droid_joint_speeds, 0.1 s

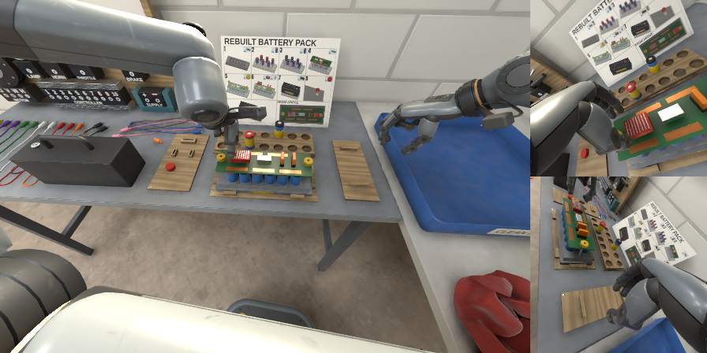R joints 114 99 -109 122 119 -46 -17, 526 -246 175, 0 0 -100, 63 78 0, 32, tips 16 22 123, 26 71 124, 6 71 124, -13 41 67. L joints 126 79 -117 123 -102 62 -95, 490 158 146, -1 -2 -100, -97 -25 2, 41, tips 16 -18 123, 26 -75 125, 6 -75 125, -14 -42 57. Torso joints 547. Base. Head 9 52. Camera 124 12 496, 61 10 -78, 16 -99 0

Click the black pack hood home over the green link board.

[0.01, 0.02, 0.00, 0.04, -0.03, 0.01, 0.03, 0.66, 0.000, 0.000, 0.000, 0.000, 0.000, 0.000, 0.000, 0.000, 0.000, 0.000, 0.000, 0.000, 0.08, 0.05, -0.11, -0.10, 0.11, 0.67, 0.81, 0.53, 0.000, 0.000, 0.000, 0.000, 0.000, 0.000, 0.000, 0.000, 0.000, 0.001, 0.005, 0.011, 0.005, 0.000, 0.000, 0.00, 0.00, 0.00]
